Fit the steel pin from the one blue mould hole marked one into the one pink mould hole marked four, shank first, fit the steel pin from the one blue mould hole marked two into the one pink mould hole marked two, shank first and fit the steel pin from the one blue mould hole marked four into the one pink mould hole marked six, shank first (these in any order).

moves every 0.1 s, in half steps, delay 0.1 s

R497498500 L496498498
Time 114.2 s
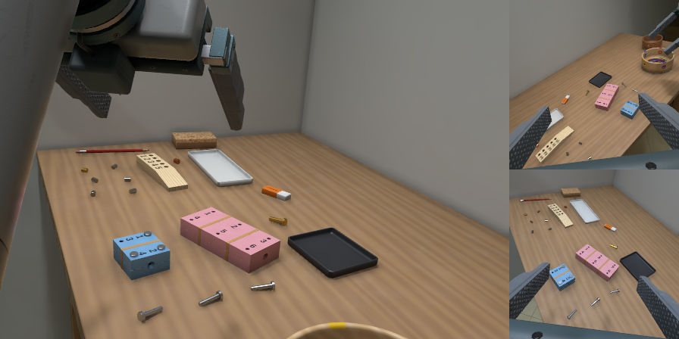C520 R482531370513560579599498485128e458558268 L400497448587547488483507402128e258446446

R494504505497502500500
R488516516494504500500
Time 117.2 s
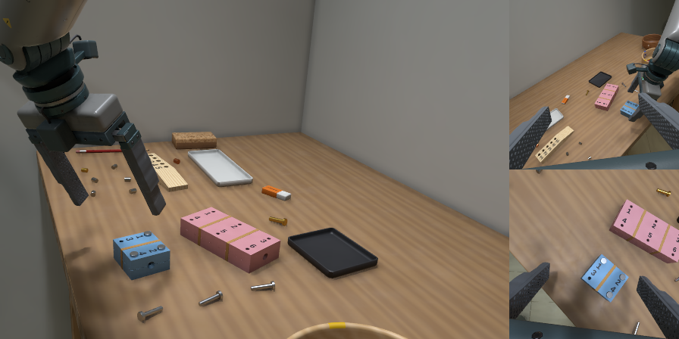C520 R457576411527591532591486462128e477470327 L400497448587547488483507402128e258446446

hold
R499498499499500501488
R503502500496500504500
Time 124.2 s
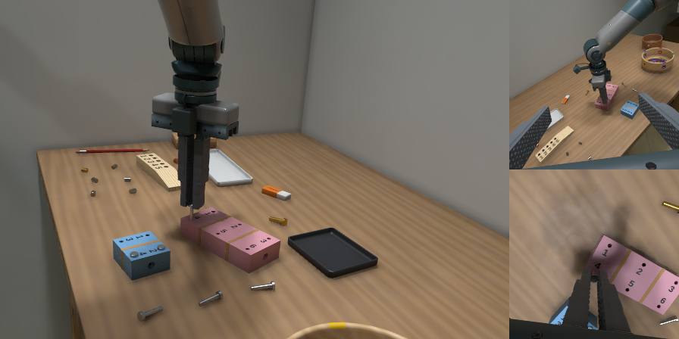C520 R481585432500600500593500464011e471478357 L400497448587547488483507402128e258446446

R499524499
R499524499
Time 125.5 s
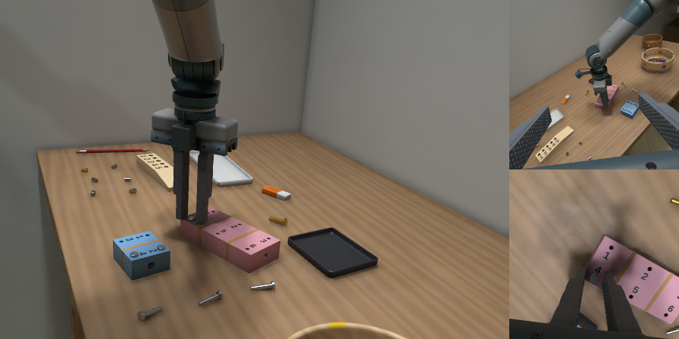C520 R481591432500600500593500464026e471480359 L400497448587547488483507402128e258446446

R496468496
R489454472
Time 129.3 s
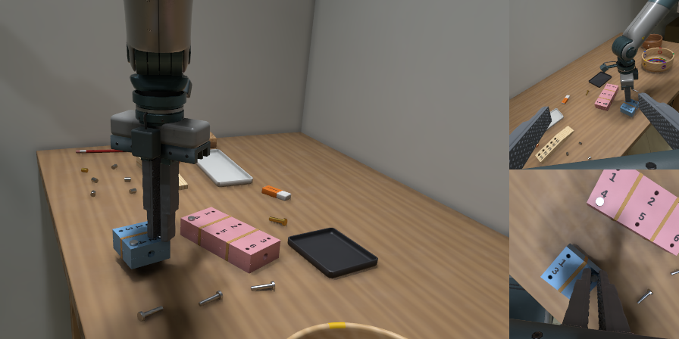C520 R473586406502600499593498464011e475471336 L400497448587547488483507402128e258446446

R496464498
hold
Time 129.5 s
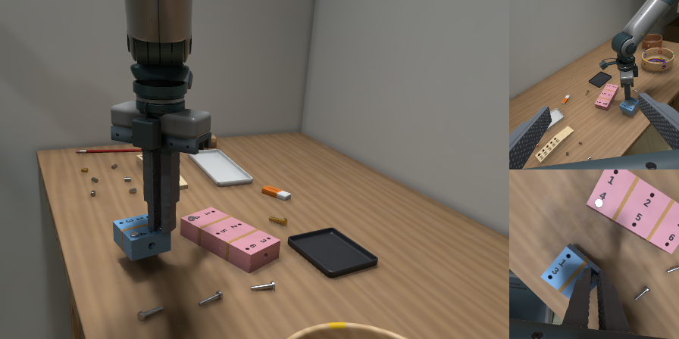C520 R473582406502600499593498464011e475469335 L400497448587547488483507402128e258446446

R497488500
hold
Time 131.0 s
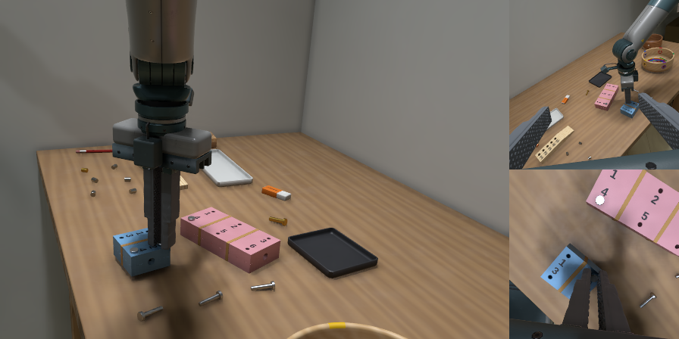C520 R473590406500600500593500464011e476473336 L400497448587547488483507402128e258446446

R497502500
hold
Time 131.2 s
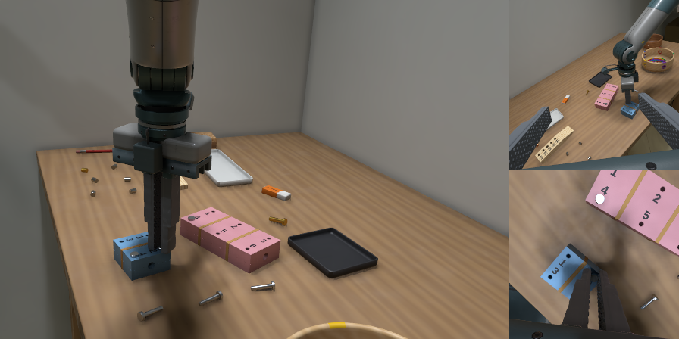C520 R473591406500600500593500464011e476474337 L400497448587547488483507402128e258446446

hold
hold
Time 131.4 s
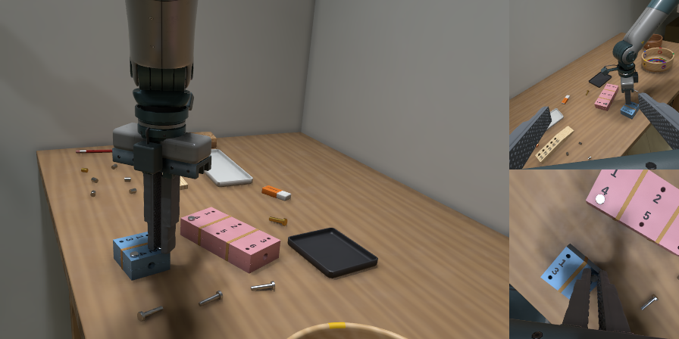C520 R473591406500600500593500464011e476474337 L400497448587547488483507402128e258446446

R499500499500500500510
hold
R497498500500500500510
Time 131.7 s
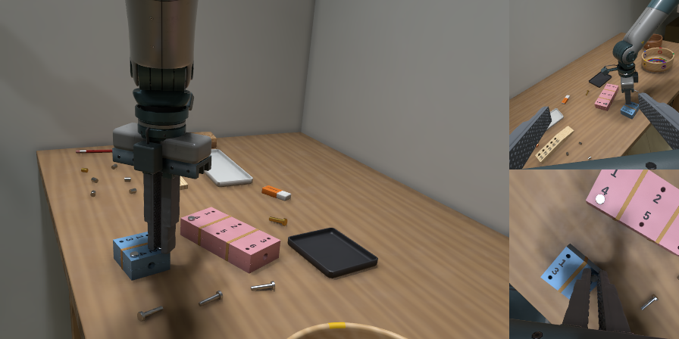C520 R473591406500600500593500464016e476474337 L400497448587547488483507402128e258446446

hold
hold
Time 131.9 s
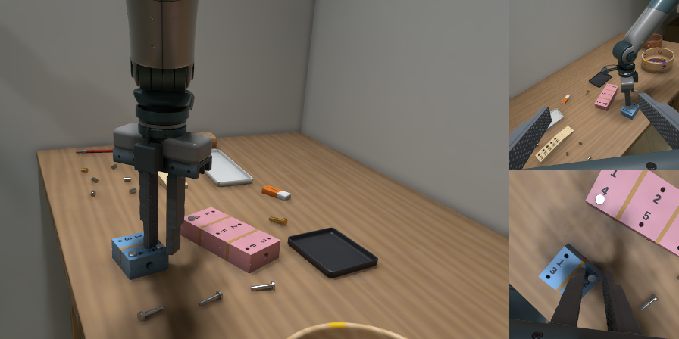C520 R473591406500600500593500464026e476474337 L400497448587547488483507402128e258446446

hold
R496498498
R493498498
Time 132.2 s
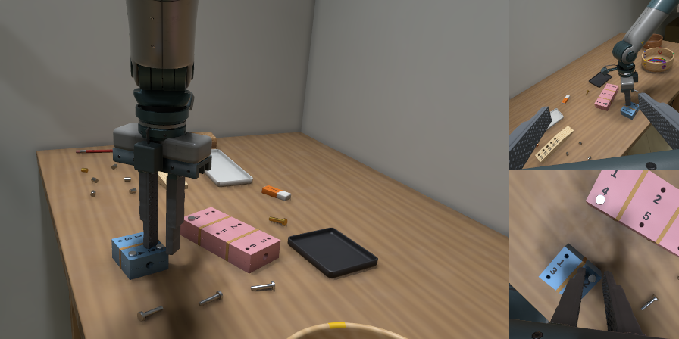C520 R473591407500600500593500464026e476474337 L400497448587547488483507402128e258446446

hold
R494498500
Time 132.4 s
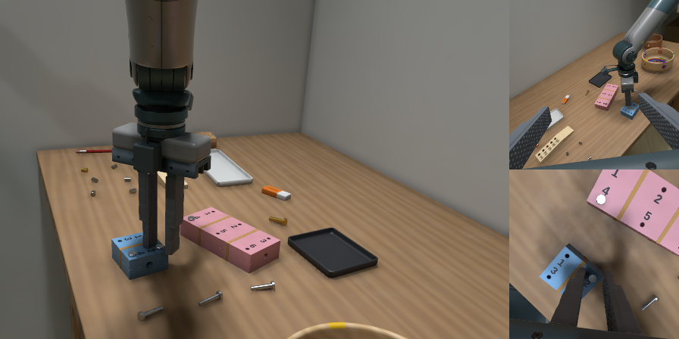C520 R473591407500600500593500464026e476474337 L400497448587547488483507402128e258446446

hold
hold
R496498498500500500474
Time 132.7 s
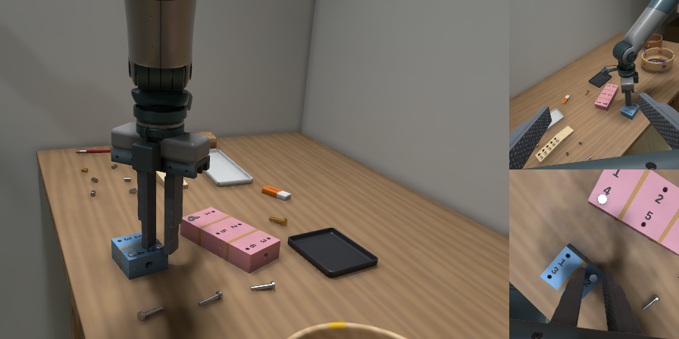C520 R472591407500600500593500464026e476474337 L400497448587547488483507402128e258446446

hold
hold
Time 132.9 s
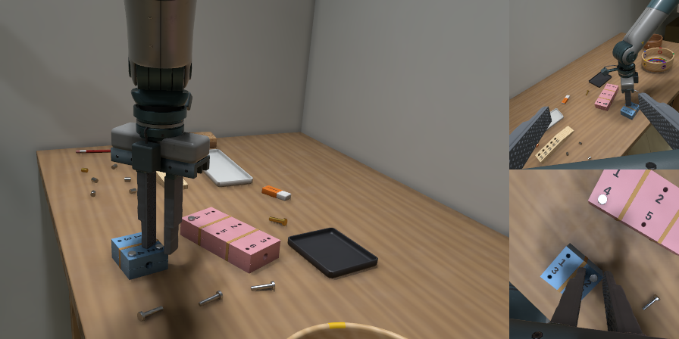C520 R472591407500600500593500464012e476474337 L400497448587547488483507402128e258446446

R499498499
hold
R499492499
R499488499500500497500
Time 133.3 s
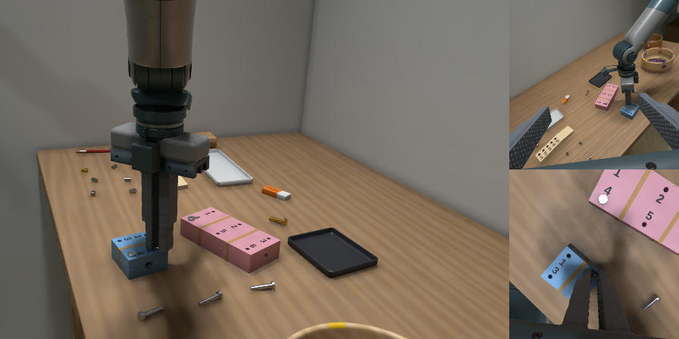C520 R472591407500600500593500464011e476474337 L400497448587547488483507402128e258446446

R497478500
R497472500
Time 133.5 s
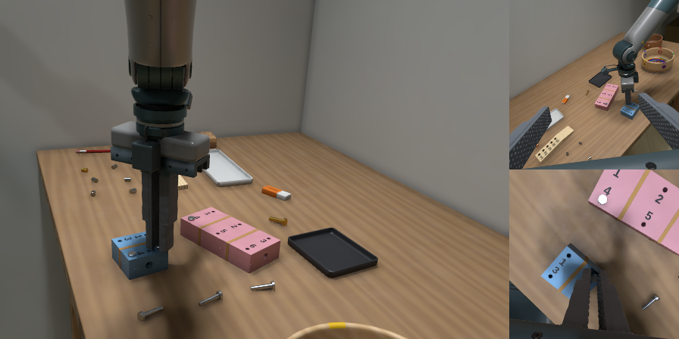C520 R472590407500600500593500464011e476473337 L400497448587547488483507402128e258446446

R497466500499500499500
R497464497
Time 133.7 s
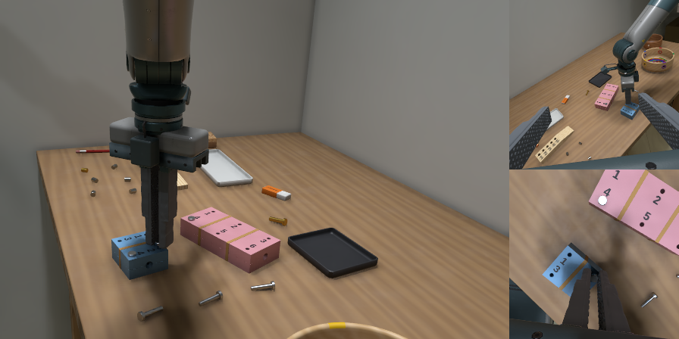C520 R472588407501600500593499464011e476472337 L400497448587547488483507402128e258446446

R499462499
R499460499
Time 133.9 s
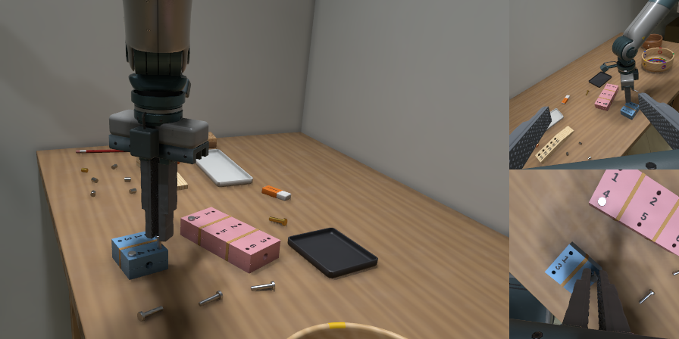C520 R472585407501600499593499464011e475470336 L400497448587547488483507402128e258446446

R497472497
hold
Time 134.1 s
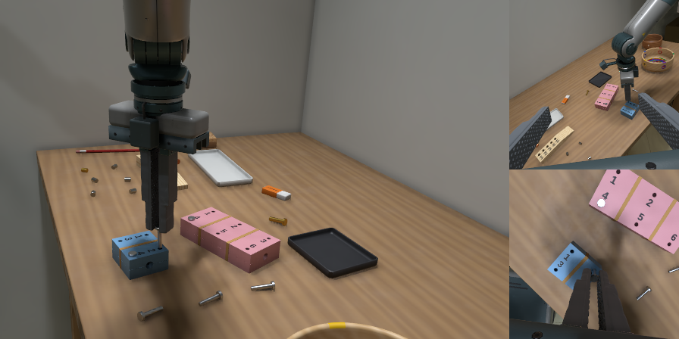C520 R472582407501600499593498464011e475469335 L400497448587547488483507402128e258446446

hold
hold
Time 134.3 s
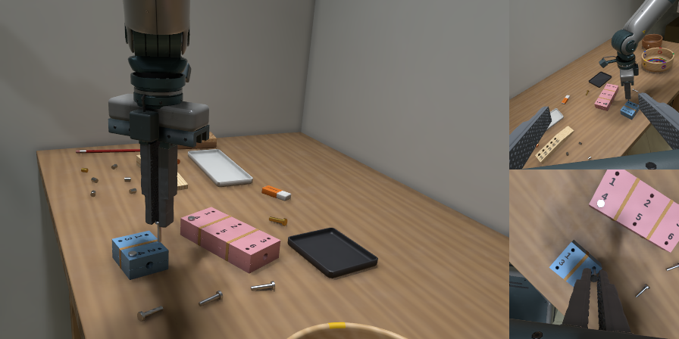C520 R472581407501600499593498464011e475468334 L400497448587547488483507402128e258446446

R508490509
R520482520
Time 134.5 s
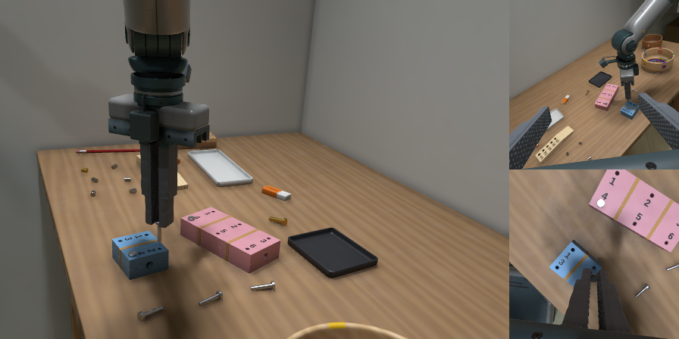C520 R472581406501600499593499464011e475468334 L400497448587547488483507402128e258446446

R546480540
R567482558
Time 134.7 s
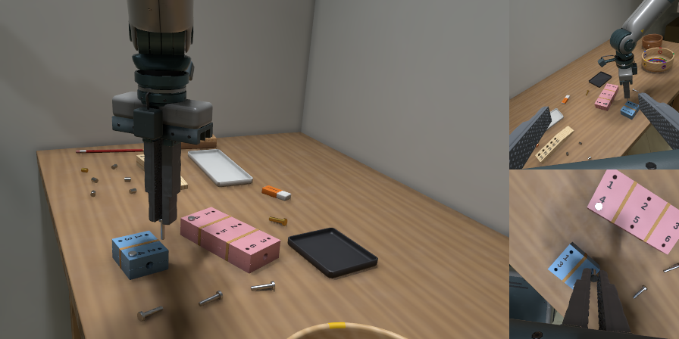C520 R474579408501600499593498464011e475468335 L400497448587547488483507402128e258446446

R583488573
R587494578503500500500e493540570
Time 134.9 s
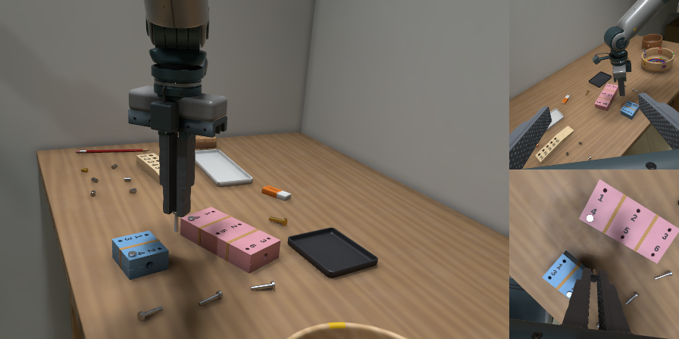C520 R480578413501600499593499464011e474469339 L400497448587547488483507402128e258446446

R588500575503500500500e491548575
R581506567e490554576
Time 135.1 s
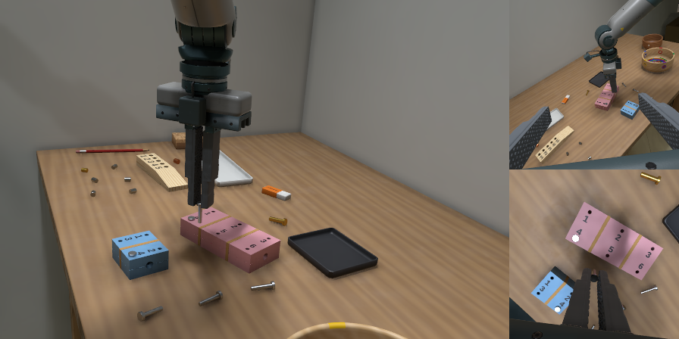C520 R488578420500600499593499464011e474472345 L400497448587547488483507402128e258446446

R562512552e487546567
R539518535e488536553
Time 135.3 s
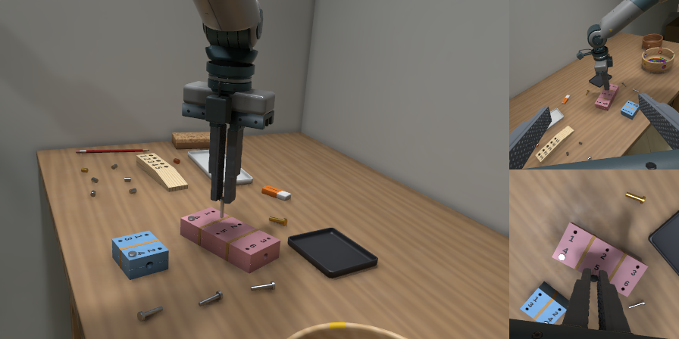C520 R495578426499600499593500464011e473476351 L400497448587547488483507402128e258446446

R517516517e491520535
R505510506e493510522
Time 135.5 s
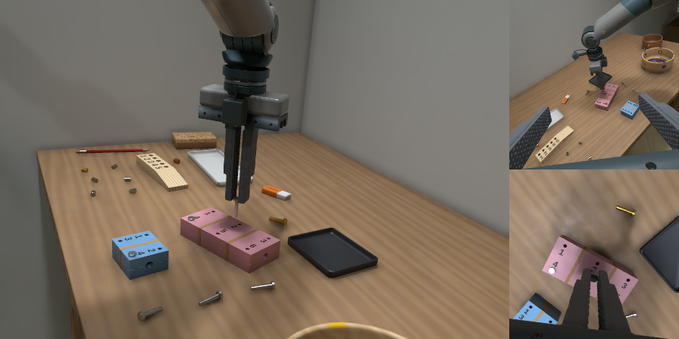C520 R500580430500600499593500464011e472480356 L400497448587547488483507402128e258446446

Re495504512
hold
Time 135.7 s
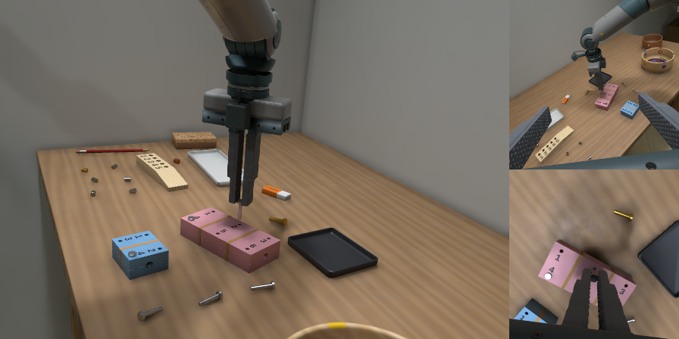C520 R501581431500600500593500464011e471480357 L400497448587547488483507402128e258446446

R497498497
hold
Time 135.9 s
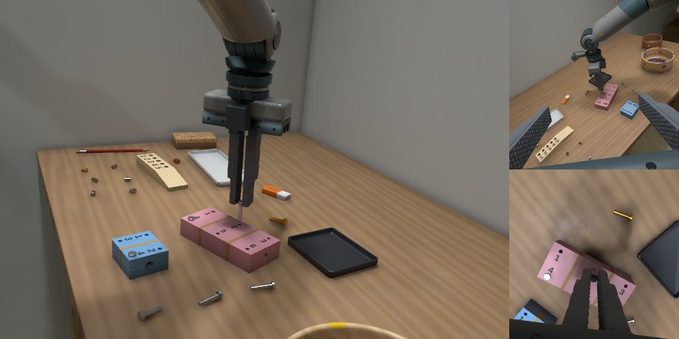C520 R501582431500600500593500464011e471480358 L400497448587547488483507402128e258446446

hold
R499502499
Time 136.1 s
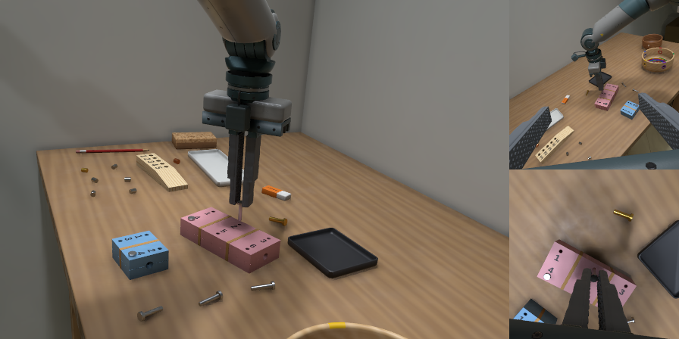C520 R501582431500600500593500464011e471480357 L400497448587547488483507402128e258446446

R499506499e495506515
R497512500e492504521
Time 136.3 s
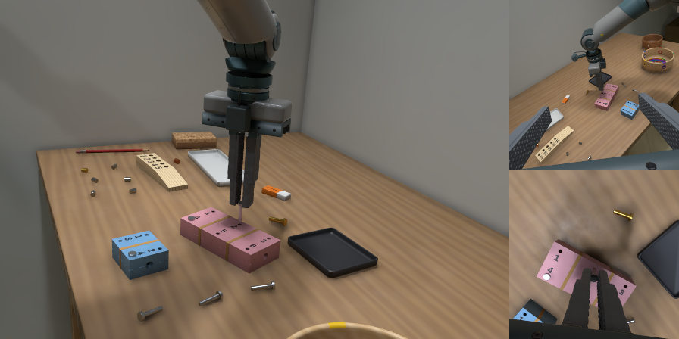C520 R501582431500600500593500464011e471480357 L400497448587547488483507402128e258446446

R496512498e492502521
R497508497e493502517
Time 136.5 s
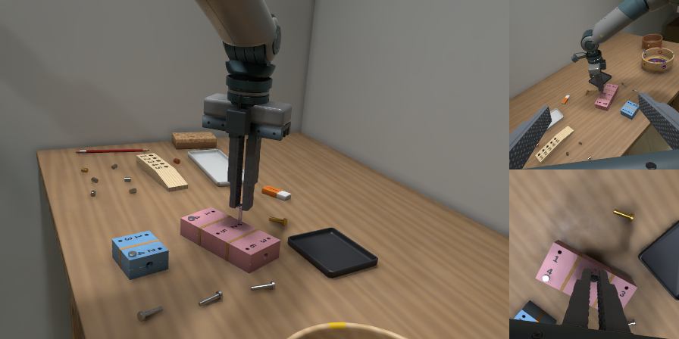C520 R501584431500600500593500464011e471480359 L400497448587547488483507402128e258446446

hold
hold
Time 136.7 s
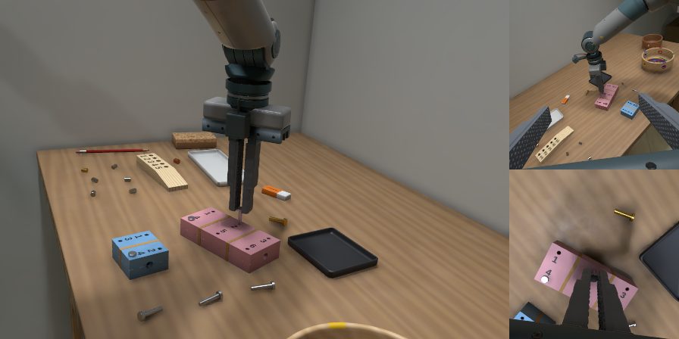C520 R501585431500600500593500464011e470480359 L400497448587547488483507402128e258446446

hold
R496504498e495506515
R496512498e490504522
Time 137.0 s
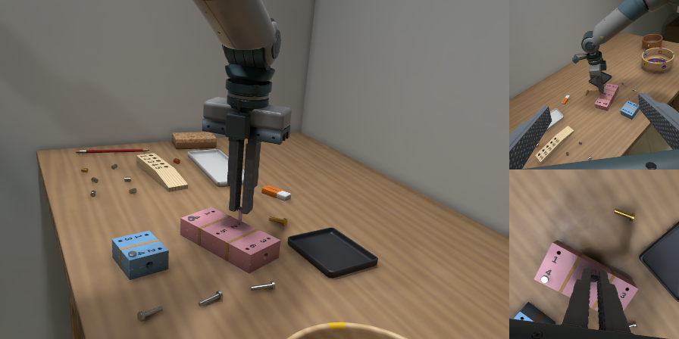C520 R501585431500600500593500464011e470480360 L400497448587547488483507402128e258446446

R496522498e484500530
R497524500e482502534
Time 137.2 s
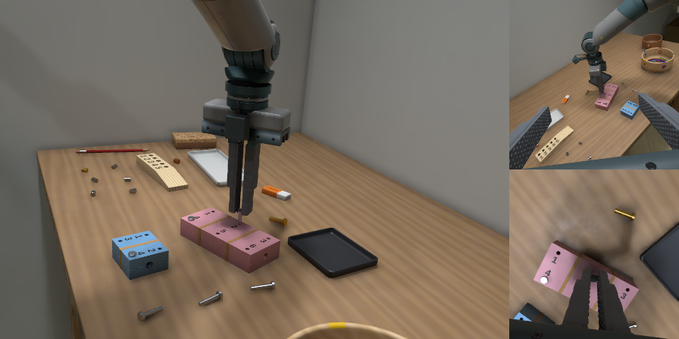C520 R501586431500600500593499464011e470479361 L400497448587547488483507402128e258446446

R499524499e481502539
R499520499500500500500e481502536
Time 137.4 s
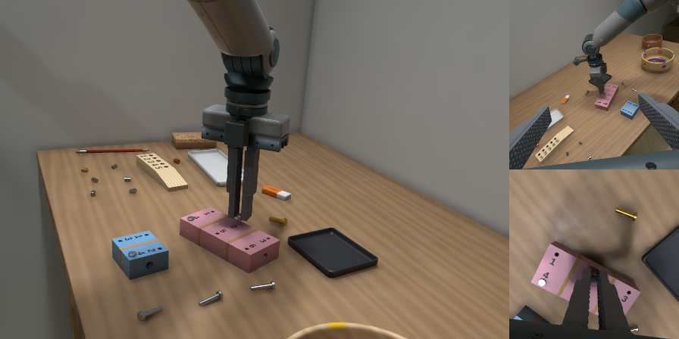C520 R501588431500600500593500464011e468479363 L400497448587547488483507402128e258446446

R499512499e486502526
hold
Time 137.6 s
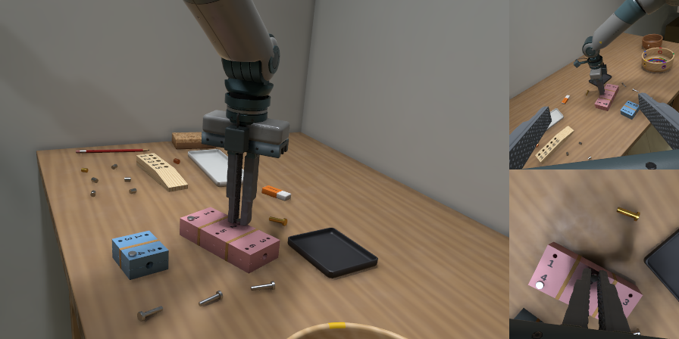C520 R501591431500600500593500464011e467478366 L400497448587547488483507402128e258446446

hold
hold
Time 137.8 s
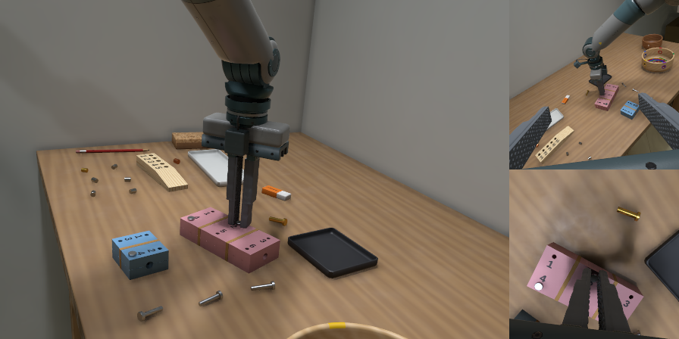C520 R501591431500600500593500464011e466478367 L400497448587547488483507402128e258446446

R499498499500500500510
R499496499500500500515
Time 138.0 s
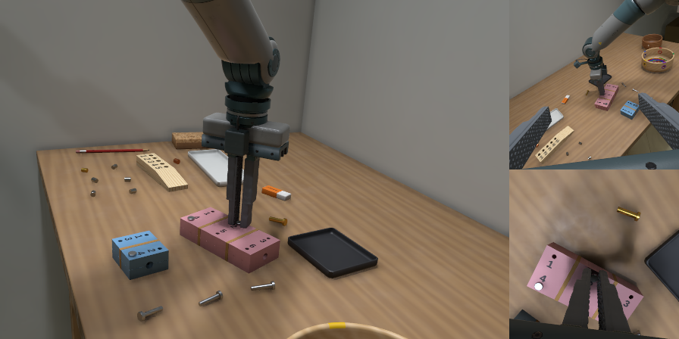C520 R501591431500600500593500464011e466478367 L400497448587547488483507402128e258446446

hold
R497494497
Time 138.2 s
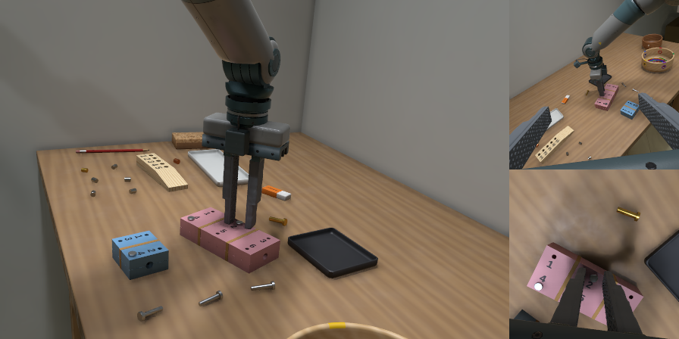C520 R501591431500600500593500464026e466478367 L400497448587547488483507402128e258446446

R496482498
R493466495
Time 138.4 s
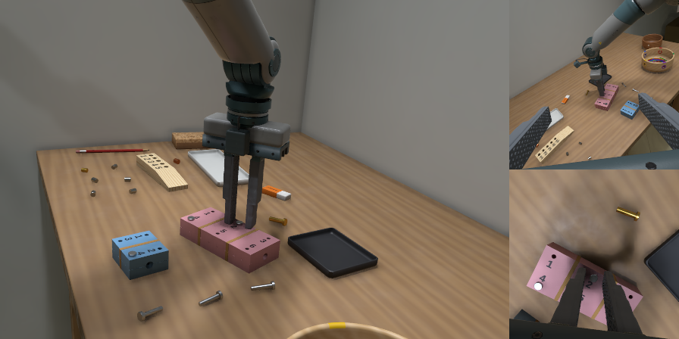C520 R501591431500600500593500464026e466478367 L400497448587547488483507402128e258446446

R476452482
R454450460e503446458
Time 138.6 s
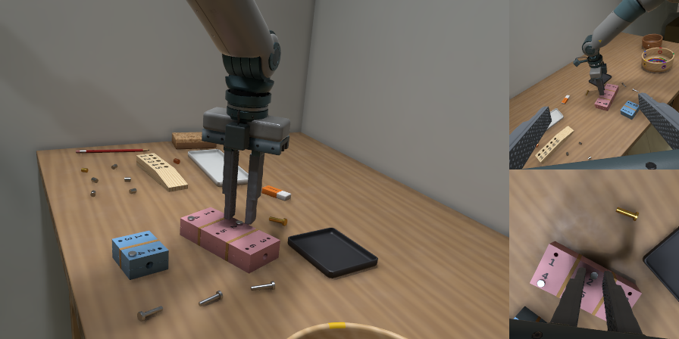C520 R501588430500600500593500464026e466476366 L400497448587547488483507402128e258446446

R430462442e508442442
R415480431e507446438
